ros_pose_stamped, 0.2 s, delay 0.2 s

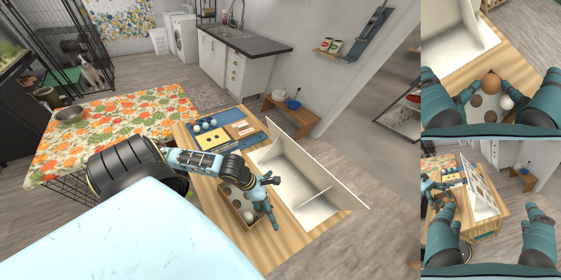R 476 -286 347, 47 73 -49, 84 -55 -2, 112, tips 19 -66 131, 19 66 131, -19 66 131, -19 -66 131. L 373 65 145, 44 -53 -72, -76 -65 1, 112, tips 18 92 115, 19 -94 113, -19 -26 132, -19 26 132. Base. Head 52 49. Camera 101 60 662, 41 52 -75, 78 -62 0
right_pose: {position: {x: 0.4763, y: -0.2865, z: 0.3473}, orientation: {x: -0.761, y: -0.408, z: -0.440, w: 0.247}}
right_gripper: {position: 0.1117}
right_thumb: {thumb_x: 0.0186, thumb_y: -0.0659, thumb_z: 0.1312}
right_index: {index_x: 0.0186, index_y: 0.0657, index_z: 0.1312}
right_middle: {middle_x: -0.0186, middle_y: 0.0657, middle_z: 0.1312}
right_ring: {ring_x: -0.0186, ring_y: -0.0657, ring_z: 0.1312}
left_pose: {position: {x: 0.3733, y: 0.0647, z: 0.1445}, orientation: {x: 0.843, y: -0.390, z: 0.336, w: 0.158}}
left_gripper: {position: 0.1117}
left_thumb: {thumb_x: 0.0183, thumb_y: 0.0921, thumb_z: 0.1151}
left_index: {index_x: 0.0186, index_y: -0.0944, index_z: 0.1131}
left_middle: {middle_x: -0.0186, middle_y: -0.0256, middle_z: 0.1315}
left_ring: {ring_x: -0.0186, ring_y: 0.0257, ring_z: 0.1318}
base: {forward: 0.0000, left: 0.0000, turn_left: 0.000}
head: {pan: 0.899, tilt: 0.852}

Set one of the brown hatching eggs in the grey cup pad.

right_pose: {position: {x: 0.4762, y: -0.2866, z: 0.3474}, orientation: {x: -0.761, y: -0.408, z: -0.440, w: 0.247}}
left_pose: {position: {x: 0.3712, y: 0.0638, z: 0.1156}, orientation: {x: 0.843, y: -0.394, z: 0.331, w: 0.159}}
left_index: {index_x: 0.0186, index_y: -0.0942, index_z: 0.1133}
left_middle: {middle_x: -0.0186, middle_y: -0.0187, middle_z: 0.1302}
left_ring: {ring_x: -0.0186, ring_y: 0.0178, ring_z: 0.1303}
